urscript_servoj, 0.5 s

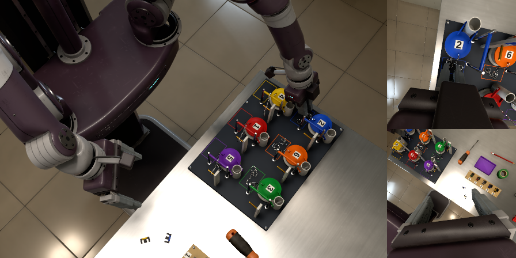R joints 9 -12 2 144 36 34 98, 324 -158 301, 33 28 -90, 69 -73 3, 94. L joints 25 22 61 72 48 11 -70, 468 342 39, 33 0 -94, 1 -100 0, 14. Torso joints 757. Base. Camera 616 -226 1121, -30 27 -92, 76 65 -6
servoj([0.1650, -0.2071, 0.0381, 2.5172, 0.6361, 0.5861, 1.7146]) # right
rq_move(0) # right
servoj([0.4280, 0.3838, 1.0732, 1.2482, 0.8306, 0.1856, -1.2136]) # left
rq_move(216) # left
set_torso([0.757])
set_base([0.000, 0.000, 0.0000])

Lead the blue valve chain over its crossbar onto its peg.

servoj([0.1652, -0.2079, 0.0382, 2.5180, 0.6374, 0.5853, 1.7135]) # right
servoj([0.4322, 0.3641, 1.1741, 1.1559, 0.8968, 0.1907, -1.2828]) # left
set_base([0.000, 0.000, -0.0001])
